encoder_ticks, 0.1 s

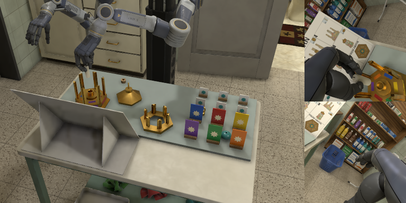R joints 96 32 -44 113 66 -79 -29, 421 -432 1004, 42 5 -90, 90 9 43, 96, tips 15 -12 123, 21 106 124, 4 106 125, -13 107 122, -28 104 102. L joints 1 86 -70 68 54 -79 34, 586 -86 1043, 3 6 -100, -89 46 0, 11, tips 15 -34 124, 24 -60 125, 7 -60 125, -10 -43 56, -22 -41 51. Torso joints 569. Base. Camera 1598 583 1813, -73 -27 -63, -35 94 1
3137,2413,1542,3331,2797,1145,1721,96,15,-12,123,21,106,124,4,106,125,-13,107,122,-28,104,102,2063,3024,1252,2827,2659,1154,2441,11,15,-34,124,24,-60,125,7,-60,125,-10,-43,56,-22,-41,51,569,0,0,2048

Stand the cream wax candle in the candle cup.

3137,2413,1542,3331,2797,1145,1721,96,15,-12,123,21,106,124,4,106,125,-13,107,122,-28,104,102,2081,2992,1245,2851,2639,1182,2447,0,17,-43,121,22,-54,123,7,-57,124,-10,-42,56,-22,-41,51,569,0,0,2048
